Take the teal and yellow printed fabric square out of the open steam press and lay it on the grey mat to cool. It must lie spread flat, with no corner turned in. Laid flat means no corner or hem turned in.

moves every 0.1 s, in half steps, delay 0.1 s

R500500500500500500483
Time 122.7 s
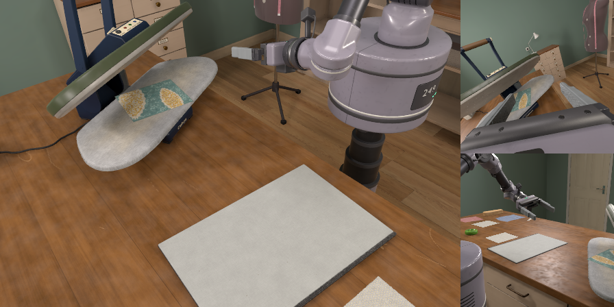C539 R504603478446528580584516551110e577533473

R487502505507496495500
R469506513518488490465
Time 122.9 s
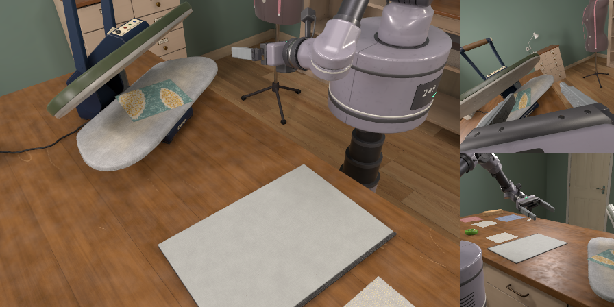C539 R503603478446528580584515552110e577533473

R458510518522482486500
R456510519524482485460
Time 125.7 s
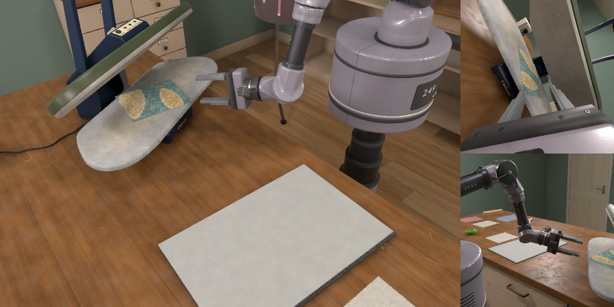C539 R464642497409520537486403519060e551554487

R501534508517488484500
hold
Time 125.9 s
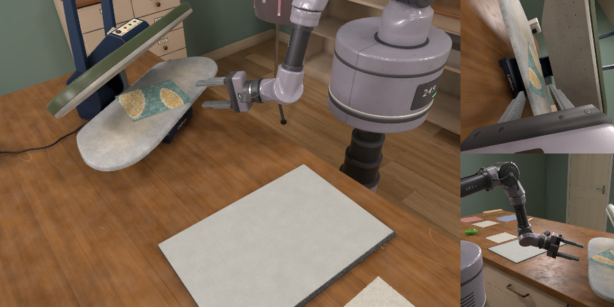C539 R464646498409522535481403512060e549556488

hold
hold
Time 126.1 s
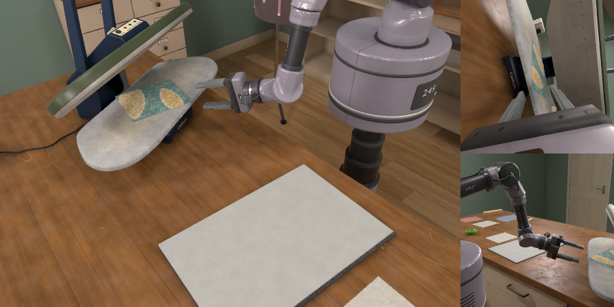C539 R464648499409524533477403508060e549556489

hold
R488522498
R477542497
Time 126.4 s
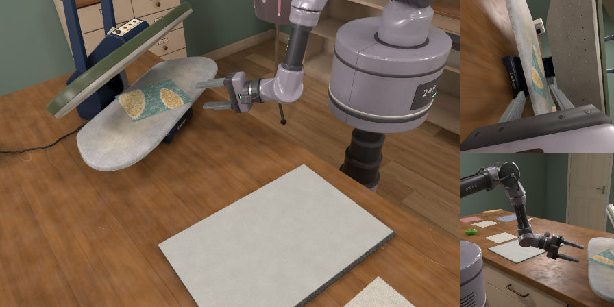C539 R464648499409524533477403508060e549556489

R470546500
R465538504
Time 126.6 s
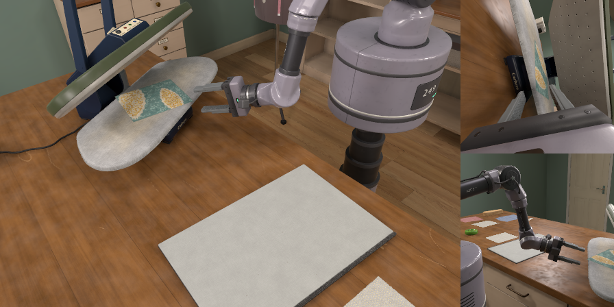C539 R461652499409524534477403508060e547561489

R465526510
R466518512
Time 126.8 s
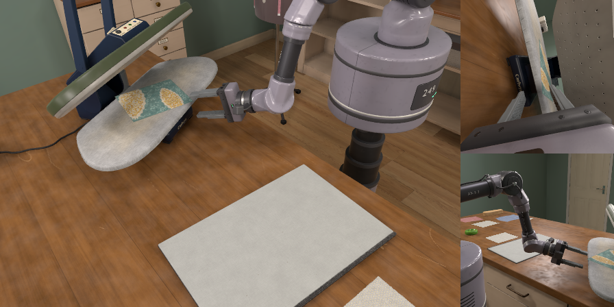C539 R457657499409524534477403508060e545566490

R470514511
R476512510
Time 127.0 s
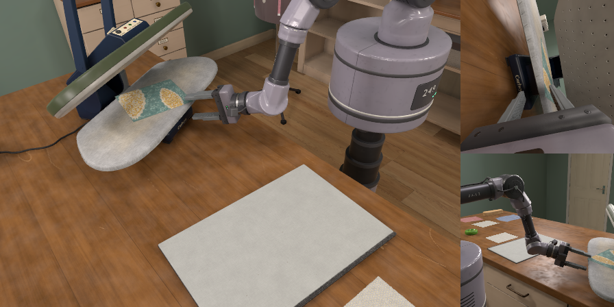C539 R454658500409524534477403508060e544569492

R483512507
R491512504
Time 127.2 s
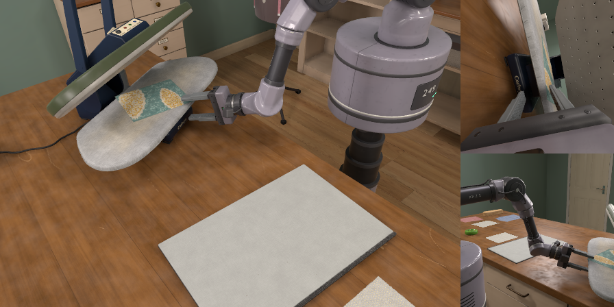C539 R451660502409524534477403508060e543571493

R500510500
R507508497
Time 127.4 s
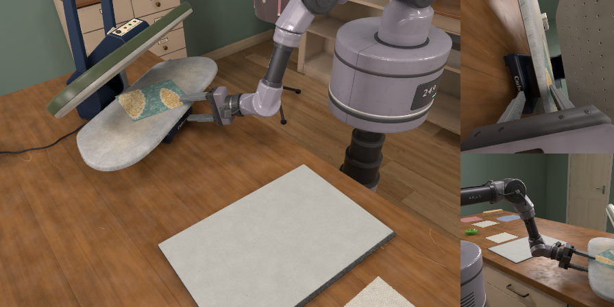C539 R450661502409524534478403508061e543573494

R513508495
R517508495
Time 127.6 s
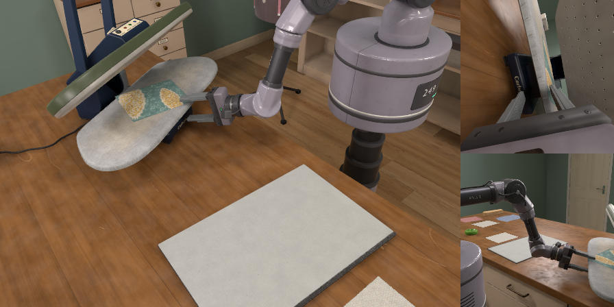C539 R450661502409523533478403508061e543573493

R517508495
R515508494
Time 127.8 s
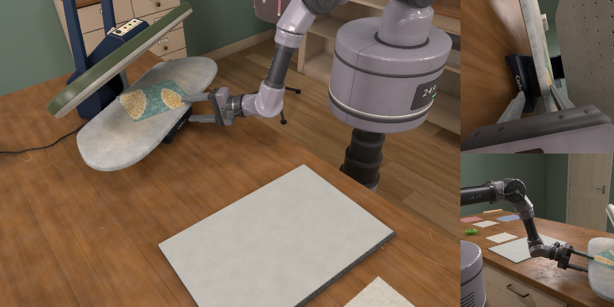C539 R451661501409523533478403508061e543572493

hold
R506508498
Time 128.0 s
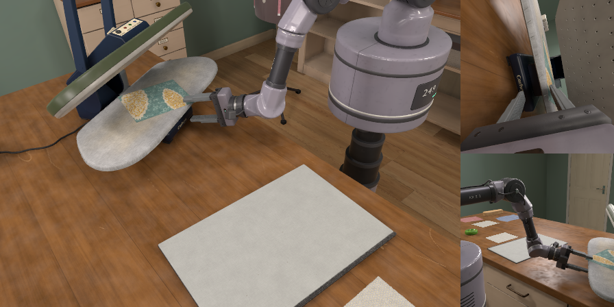C539 R453661501409523533478403508061e543572492

hold
hold
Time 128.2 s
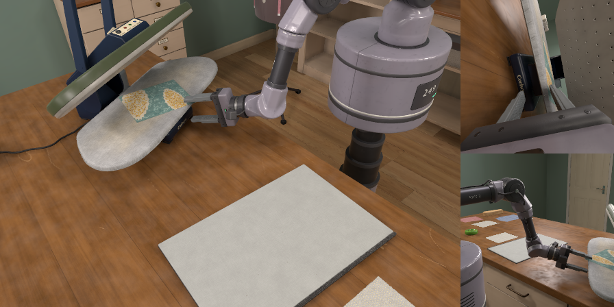C539 R453661501409523533478403508061e543572492

R513484499
R519462499499500498479
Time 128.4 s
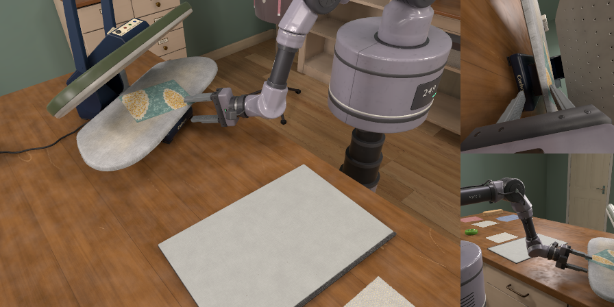C539 R453661501409523533478403508060e543572492

R517452499
R513460499
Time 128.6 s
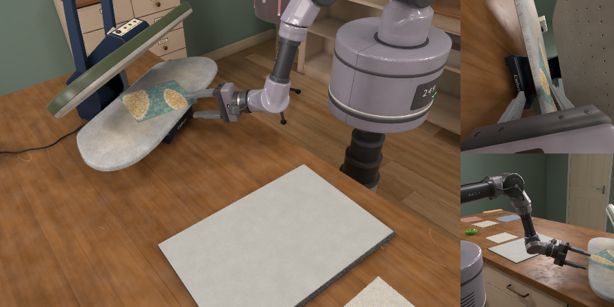C539 R455657500409524533478403508060e544567491

R506478500
R502494499
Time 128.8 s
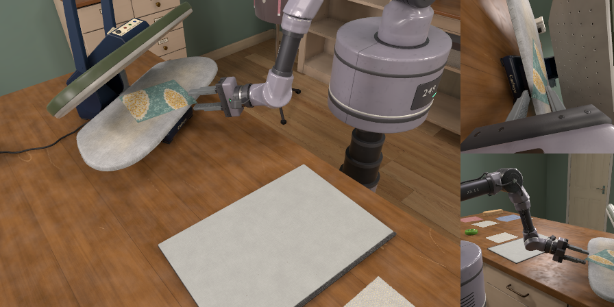C539 R457652500409524533478403508040e546562491

hold
R500500500500500500460
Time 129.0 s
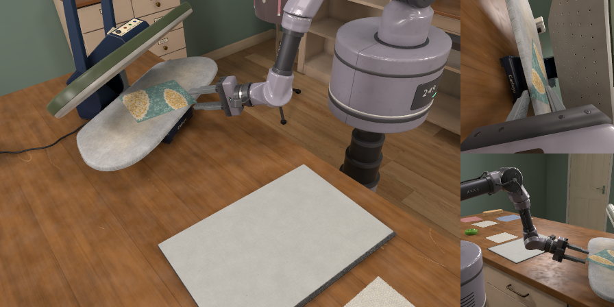C539 R457652500409524533477403508040e546561491

hold
hold
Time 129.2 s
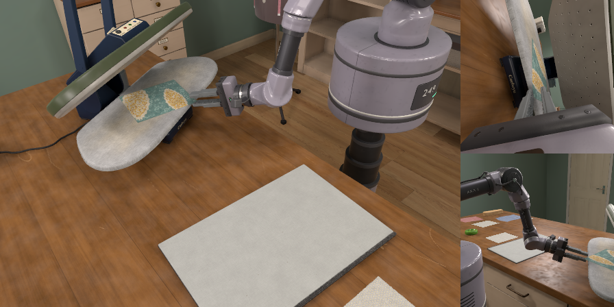C539 R457652500409524533477403508019e546561491

hold
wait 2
R510500494503502486500
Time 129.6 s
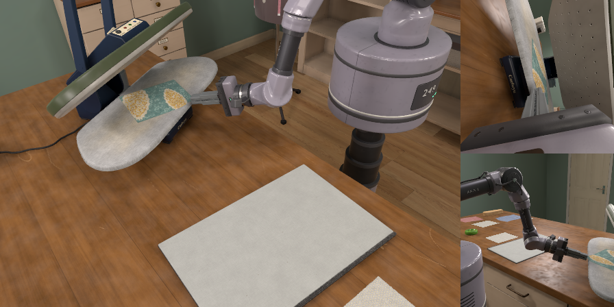C539 R457651500409524533477403508002e546561491

R525500483504508472500
R563502463498518464500
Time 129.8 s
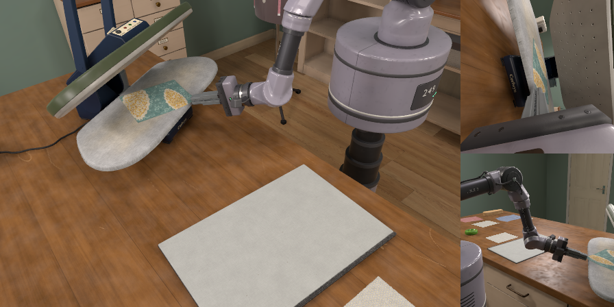C539 R457652500409525533476403508002e547559491

R608508433491528458500
R681528388485536454500
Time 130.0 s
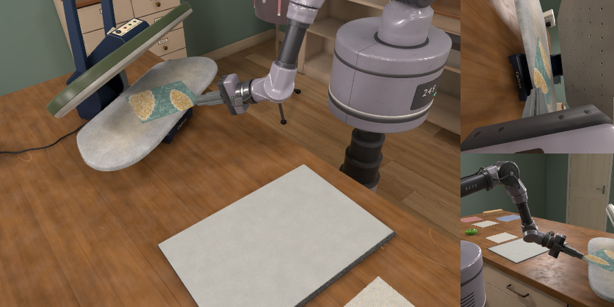C539 R464652496416538539463408510002e551554488

R736548345480540456500
R744558311462550466500
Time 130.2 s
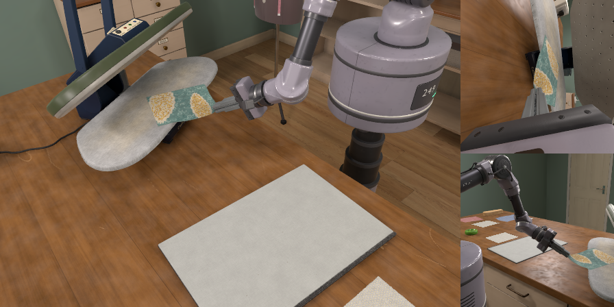C539 R475653488425549544453413517002e560548478

R714562291442558476500
R640554290433552485500
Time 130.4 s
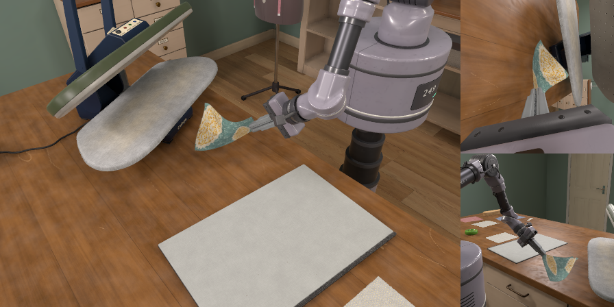C539 R509660464443566549447425539002e573549466

R567542298431544490500
R531530305427546481500
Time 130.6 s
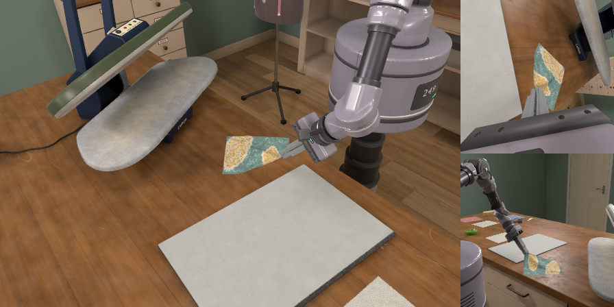C539 R523665446453576545453435559002e581553459

R523518311424546469500
R519506327433530470500
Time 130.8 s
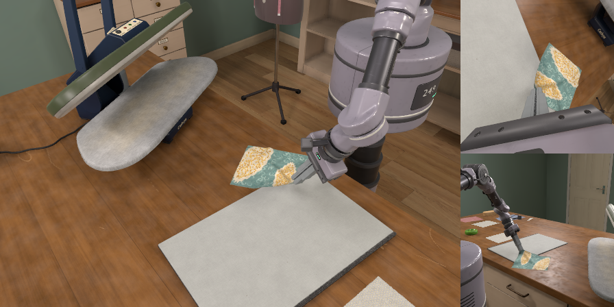C539 R529669419466590528466460585002e582559456

R515502350446510479500
R512504378453500485500
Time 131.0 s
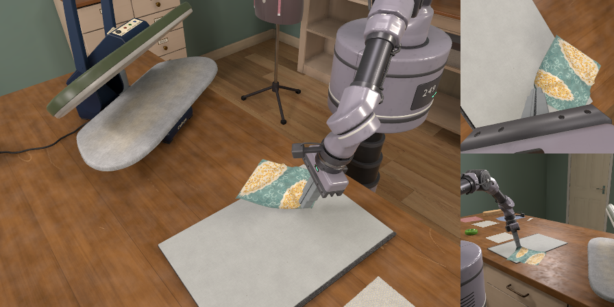C539 R531670400479597509475486596002e580566456

R508506406456496488500
R503504436471498493500
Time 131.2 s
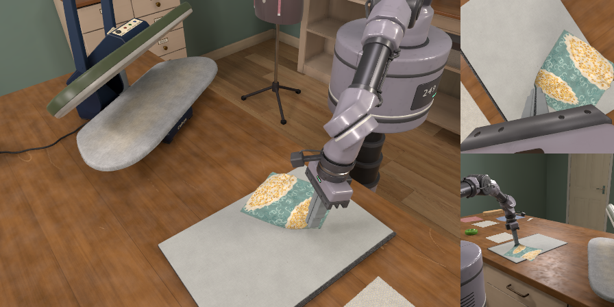C539 R533671387484598493474503597002e579570455

R503502460
R502502480496500500500
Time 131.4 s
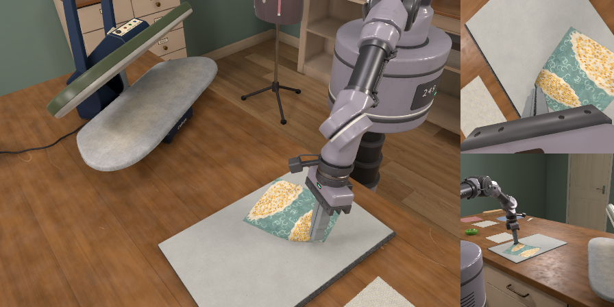C539 R533671380487597482474514595002e578572455

R500502494
hold
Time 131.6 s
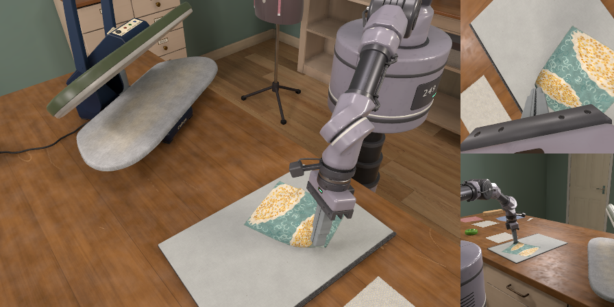C539 R534671377487597480474516595002e578574455

hold
R504506483490500498500
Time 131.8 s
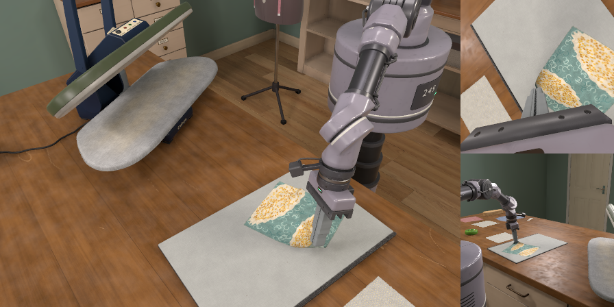C539 R533671377487597480474516595002e578574455

R505510472483500496518
R502506480487502499500
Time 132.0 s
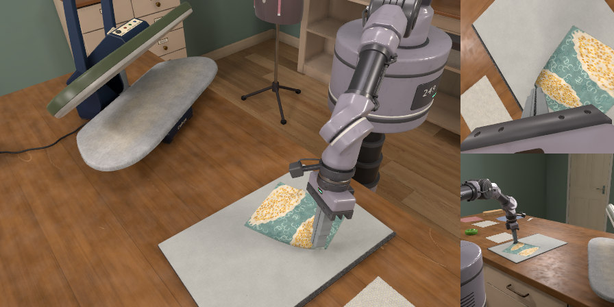C539 R534671376487597479474517595002e578575455

hold
hold
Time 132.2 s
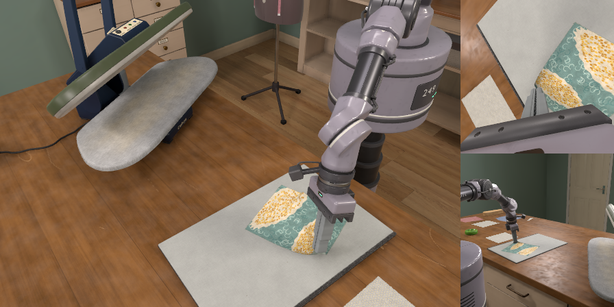C539 R534672373488596473474523594002e578574455

R500500500
hold
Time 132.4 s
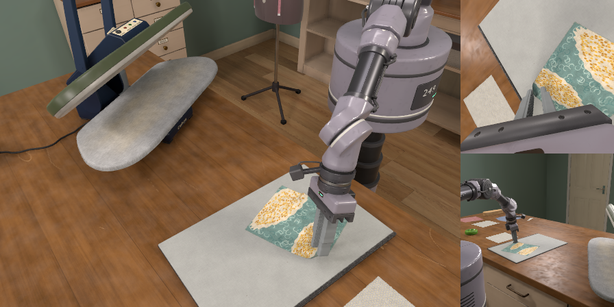C539 R534672373487595472475524594020e578574455

R501500497499498498500
R504502483490498498500
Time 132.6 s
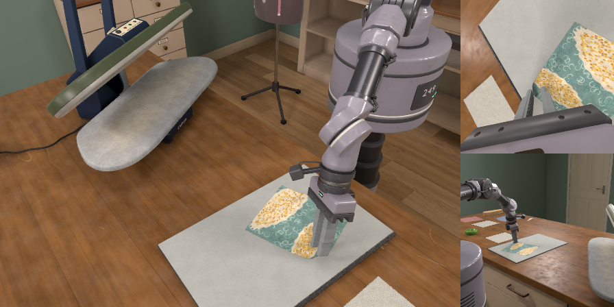C539 R534672373487595472475524594020e578574455

R507504469483500496500
R508506468481500495500
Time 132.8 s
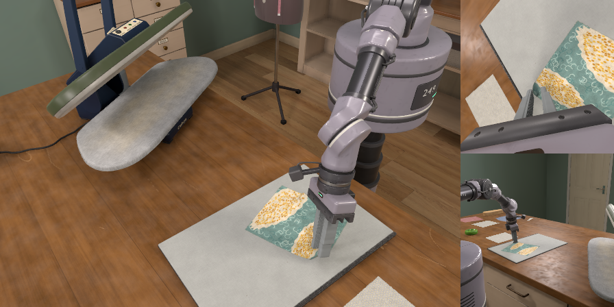C539 R535672371489594469474527593020e578574455

R506510474483500496500
hold
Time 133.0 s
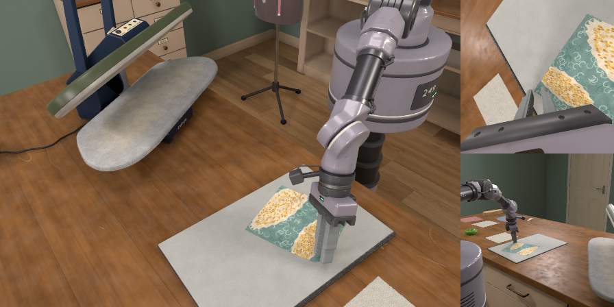C539 R535673368490592463475534591020e578575455

hold
hold
